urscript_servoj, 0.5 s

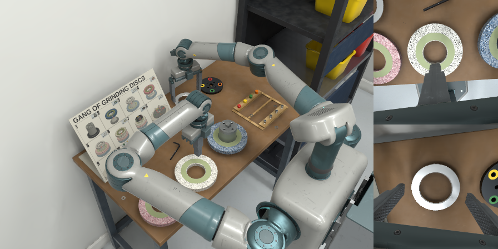R joints 97 25 -112 47 -72 81 -141, 802 -309 55, 0 0 -100, -33 -94 0, 128. L joints 99 16 -87 112 100 -92 96, 489 -11 148, 0 0 -100, 0 -100 0, 0. Torso joints 659. Base. Camera -75 694 1275, 45 -51 -73, -77 -64 -2
servoj([1.6924, 0.4301, -1.9505, 0.8173, -1.2652, 1.4058, -2.4593]) # right
rq_move(0) # right
servoj([1.7286, 0.2833, -1.5193, 1.9494, 1.7423, -1.6041, 1.6694]) # left
rq_move(255) # left
set_torso([0.659])
set_base([0.000, 0.000, 0.0000])

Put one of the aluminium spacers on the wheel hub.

servoj([1.6471, 0.4273, -1.9509, 0.8108, -1.2797, 1.3643, -2.4599]) # right
set_base([0.000, 0.000, 0.0004])
